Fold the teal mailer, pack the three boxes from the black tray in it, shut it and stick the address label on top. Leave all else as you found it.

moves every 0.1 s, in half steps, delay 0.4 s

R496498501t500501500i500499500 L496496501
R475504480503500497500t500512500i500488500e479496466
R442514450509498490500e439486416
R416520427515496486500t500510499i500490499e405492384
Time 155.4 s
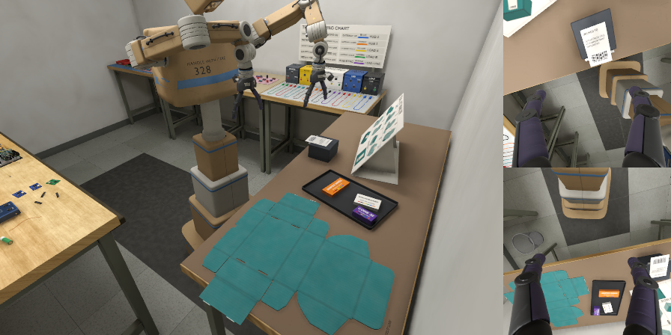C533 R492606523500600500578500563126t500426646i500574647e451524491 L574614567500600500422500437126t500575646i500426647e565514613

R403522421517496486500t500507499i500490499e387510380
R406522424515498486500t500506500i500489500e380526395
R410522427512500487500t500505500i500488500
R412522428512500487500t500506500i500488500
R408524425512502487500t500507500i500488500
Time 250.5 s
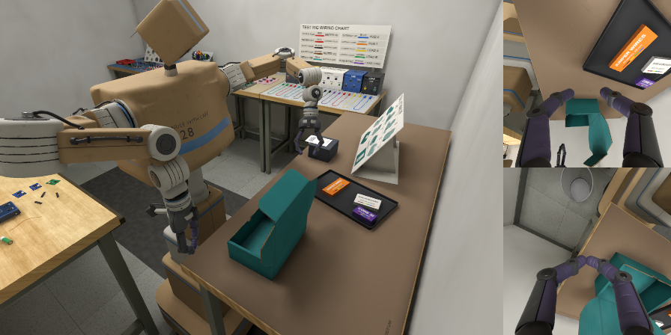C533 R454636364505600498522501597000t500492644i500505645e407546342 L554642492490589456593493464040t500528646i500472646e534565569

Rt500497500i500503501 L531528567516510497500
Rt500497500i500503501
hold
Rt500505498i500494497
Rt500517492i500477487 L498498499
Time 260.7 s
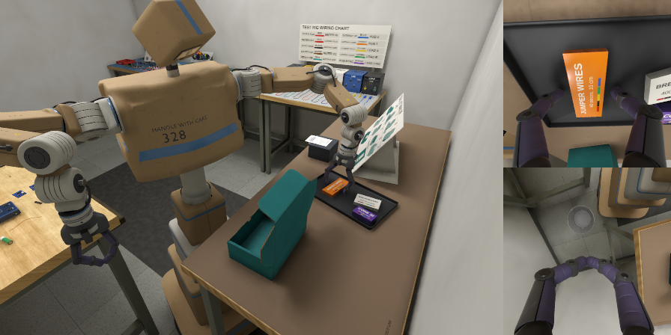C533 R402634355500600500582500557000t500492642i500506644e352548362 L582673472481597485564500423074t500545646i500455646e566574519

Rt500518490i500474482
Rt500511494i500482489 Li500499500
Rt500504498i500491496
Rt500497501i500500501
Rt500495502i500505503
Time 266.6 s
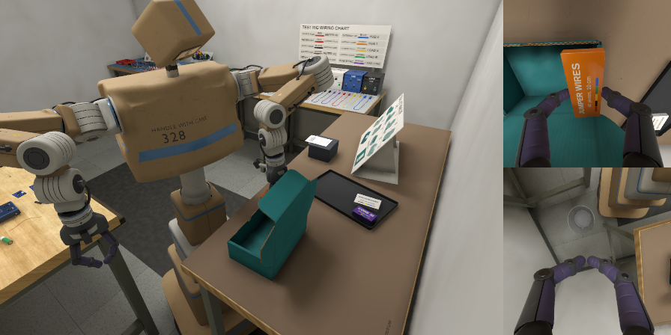C533 R402634355500600500582500557002t500489644i500508645e352548362 L517647421511599494555499584045t500528646i500468646e545552455

Rt500504498i500491496
Rt500497501i500501501
Rt500495501i500504502
Rt500496501i500504502
Rt500505498i500493497 L501496504
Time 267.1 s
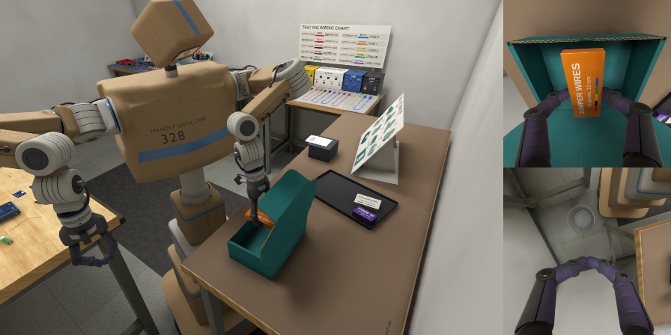C533 R402634355501600500582500557000t500494642i500504643e352548362 L505648404518598489555499584045t500528646i500468646e527552442

Rt500518492i500476485
Rt500527484i500464472 L503496505
Rt500521488i500470478 L503498505
Rt500514492i500478486
Rt500507496i500486493
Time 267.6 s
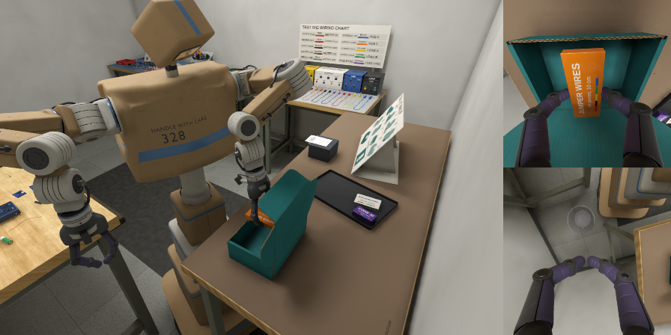C533 R402634355501600500582499557000t500490643i500506645e352548362 L506648404518598488555500583045t500528646i500468646e528552442

Rt500501499i500495498
Rt500495502i500504502
hold
Rt500497501
Rt500511494i500484491
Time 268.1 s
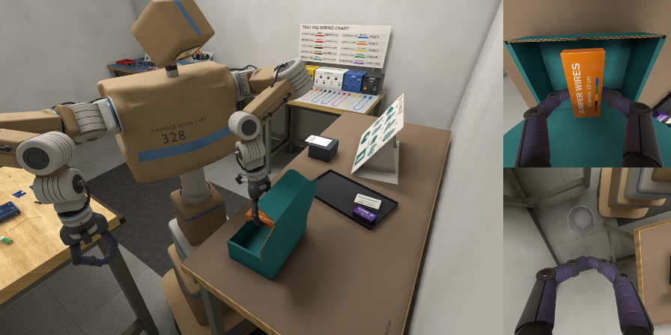C533 R402634355501600500582500557000t500493642i500505644e352548362 L506648404518598488555500583045t500528646i500468646e528552443

Rt500523487i500468478
Rt500525485i500466474
Rt500518489i500473481
Rt500511493i500481488
Rt500505497i500490495
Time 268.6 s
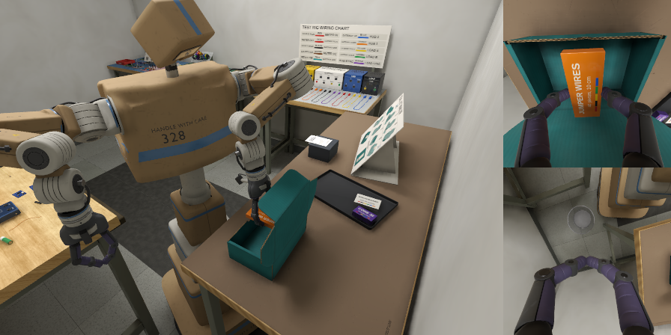C533 R402634355501600500582500557000t500493642i500504643e352548362 L506648404518598488555500584045t500528646i500468646e528552443

Rt500498500i500499500
Rt500495502i500505503
Ri500504502
Rt500501500i500498499
Rt500515492i500479487
Rt500525485i500466475
Ri500470477
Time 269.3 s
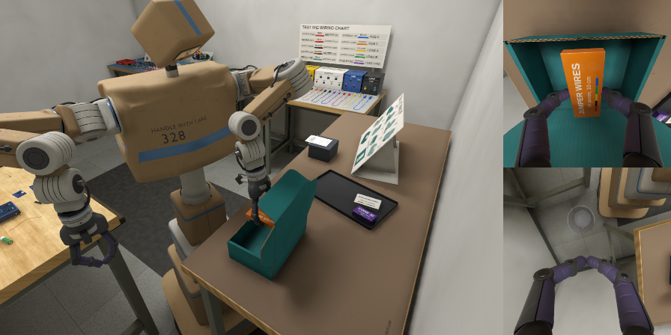C533 R402634355501600500582500557000t500490643i500507645e352548362 L506648404518598488555500584045t500528646i500468646e528552443

Rt500515492i500478486
Rt500508496i500486492
Rt500501499i500495498
Rt500495502i500504503
Ri500505503
Rt500497501i500504502
Rt500509496i500487493
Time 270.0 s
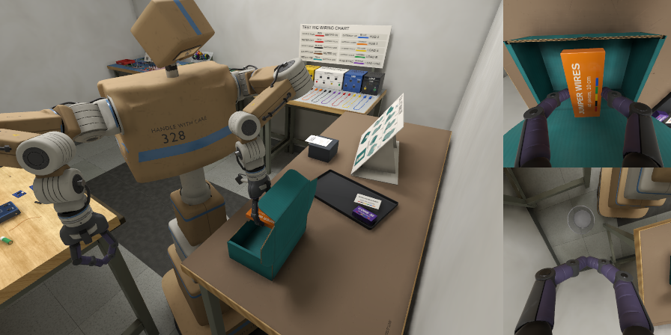C533 R402634355501600500582500557000t500493642i500505643e352548362 L506648404518598488555500584045t500528646i500468646e528552443

Rt500521489i500471480
Rt500525485i500465473
Rt500519488i500472479
Rt500512493i500480487
Rt500506497i500488494
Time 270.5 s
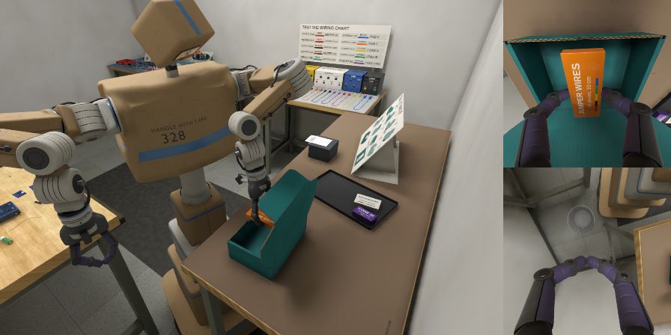C533 R402634355501600500582500557000t500493642i500504644e352548362 L506648404518598488555500584045t500528646i500468646e528552443

Rt500499500i500497499
Rt500494502i500505503
hold
Rt500497501i500503501
Rt500511496i500485492
Rt500523488i500469479
Rt500525484i500466473 L501508503
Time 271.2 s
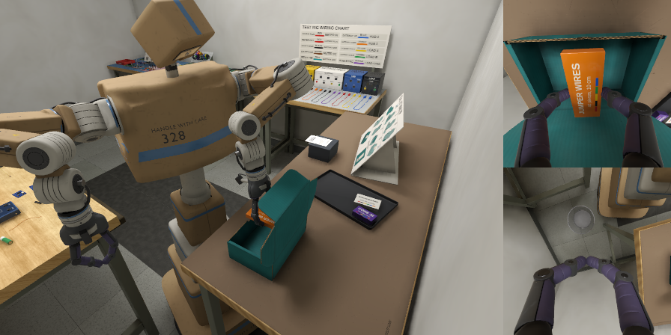C533 R402634355501600500582500557000t500490643i500507645e352548362 L506648404518598488555500584045t500528646i500468646e528552443

Rt500517490i500475483 L503548499499502497500
Rt500510494i500483490 L506588495
Rt500504498i500492496 L506604495497500497500
Rt500497501i500501501e503498499 L506598500497500497500e486572485
Rt500495502i500505503 L503570503e487552489
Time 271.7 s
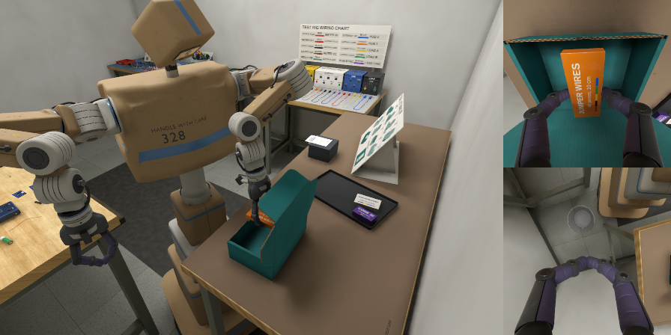C533 R402634355501600500582500557000t500494641i500504643e352548362 L506649404518598488555500583045t500528646i500468646e528552443

Ri500504502 L501540503e491528495
Rt500505498i500493497 L499514502e498514499
Rt500518491i500475485 L501502503e502508501
Rt500527484i500464472 Le500502500
Rt500521488i500470478
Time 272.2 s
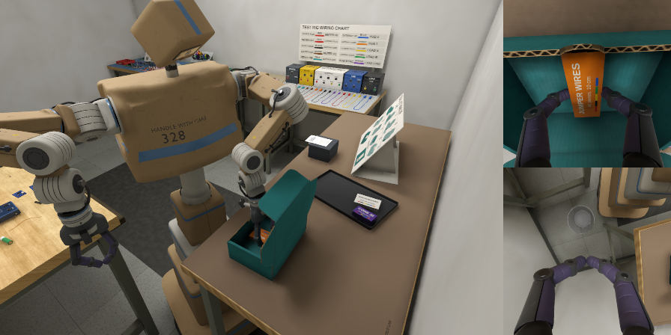C533 R402634355501600500582500557001t500490643i500507645e352548362 L507672403520597487556499583045t500528646i500468646e525569438

Rt500514492i500478486
Rt500507496i500486492 L499498504
Rt500501499i500496498
Rt500495502i500504502
Rt500496501 Lt500489497
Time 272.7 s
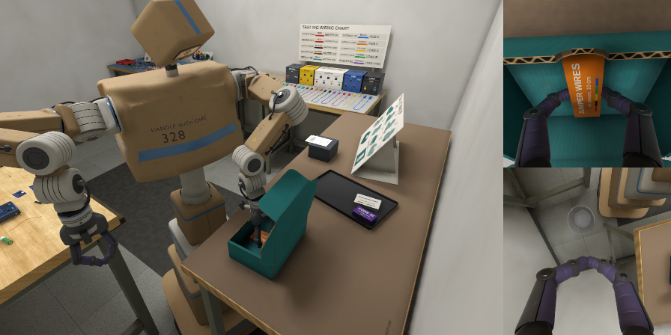C533 R402634355501600500582500557000t500494642i500505644e352548362 L508673403520597487556500583045t500528646i500468646e525570438

Rt500497501
Rt500507497i500490495
Rt500519490i500473483
Rt500526484i500465473
Rt500520488i500471479
Rt500513493i500479487
Rt500506496i500488493
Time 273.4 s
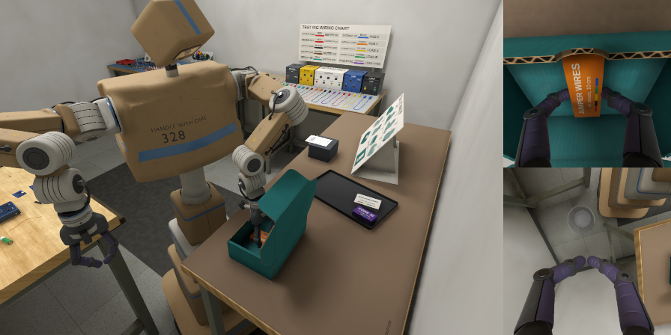C533 R402634355501600500582500557000t500491643i500506645e352548362 L507673403520597487556500583045t500528646i500468646e525570438

Rt500499500i500497499
Rt500495501i500504502
hold
Rt500499501i500501501
Rt500512495i500483490
Rt500523487i500468477
Rt500523486i500469476 Lt500491497i500512498
